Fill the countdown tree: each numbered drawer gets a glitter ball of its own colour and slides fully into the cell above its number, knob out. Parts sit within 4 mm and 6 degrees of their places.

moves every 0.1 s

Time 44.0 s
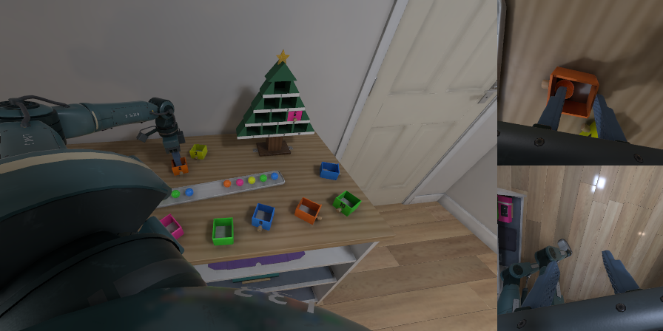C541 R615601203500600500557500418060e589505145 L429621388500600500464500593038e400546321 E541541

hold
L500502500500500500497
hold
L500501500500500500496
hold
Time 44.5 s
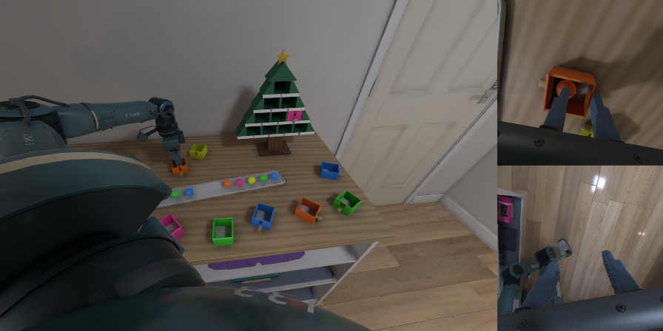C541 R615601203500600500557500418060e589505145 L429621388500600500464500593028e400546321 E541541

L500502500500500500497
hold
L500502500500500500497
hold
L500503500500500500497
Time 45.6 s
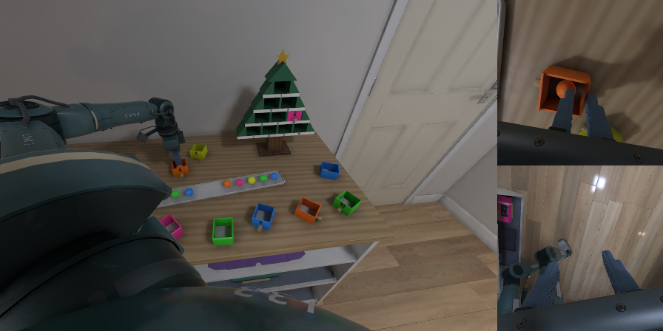C541 R615601203500600500557500418060e589505145 L429621388500600500464500593017e400546321 E541541

L500498500
L500493499500500501497
L501486498
L502482497500500500518
L502486496
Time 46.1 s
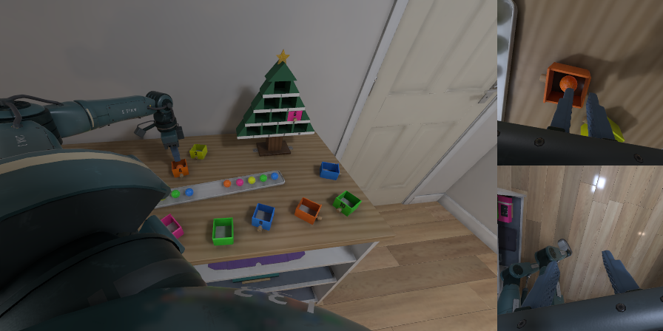C541 R615601203500600500557500418060e589505145 L429615387500600500464500593024e399545320 E541541

L502493495
hold
hold
hold
hold
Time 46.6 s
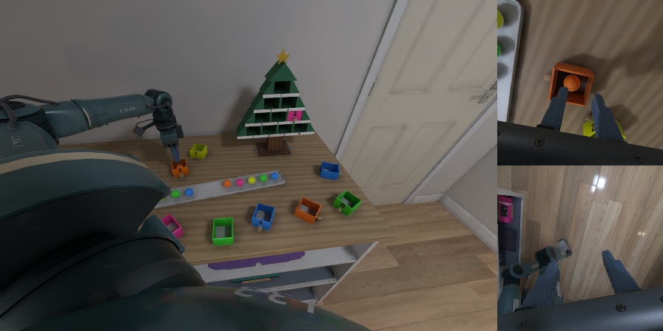C541 R615601203500600500557500418060e589505145 L430614386500600500464500593034e398545319 E541541

L501500497499506503500
L501500493499514506500
L502499487499527510500
L503498481499539514506
L504498480501546516500
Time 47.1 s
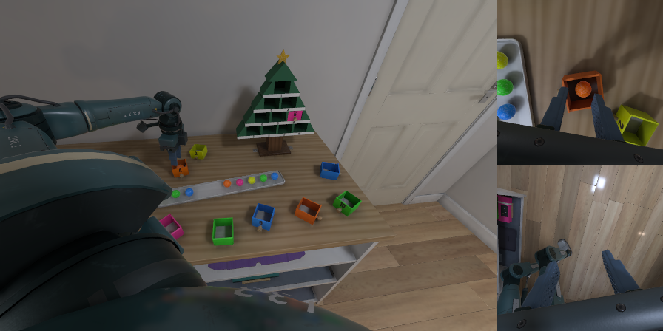C541 R615601203500600500557500418060e589505145 L431613380483599503510499599034e398545318 E541541

L505498481504547517500
L505497482507548516500e487498484
L507497483509548515500e485497478
L509500484511545512500e485494475
L509504486511540509500e485492474
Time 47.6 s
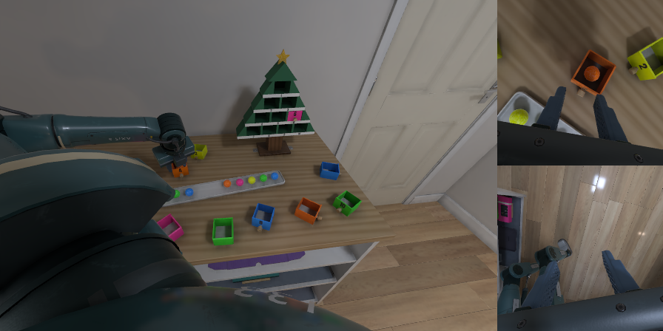C541 R615601203500600500557500418060e589505145 L435612370474589539582499557040e391542308 E541541

L508506489508529506500e489493480
L506507494505518503500e495496489
L502506497502509501500
hold
hold
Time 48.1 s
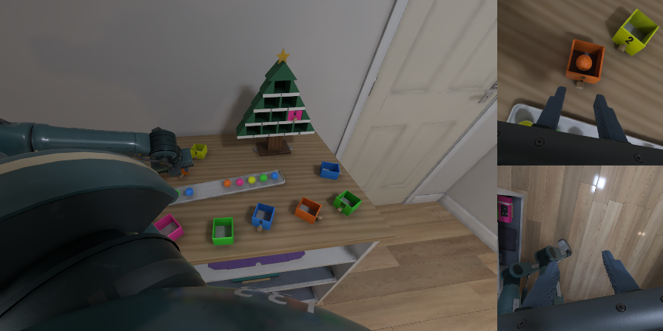C541 R615600203500600500557500418060e589505145 L437614368481585550594500535040e388540302 E541541

hold
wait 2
L499508505500499500486
L498517509
L497524512
L496524511
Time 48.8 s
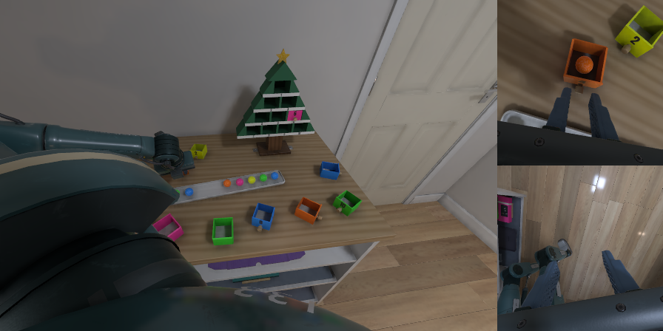C541 R615600203500600500557500418060e589505145 L436621371481585550593500536026e390541306 E541541

L496518508
L498510505
hold
L500501500
L500500500500500500483
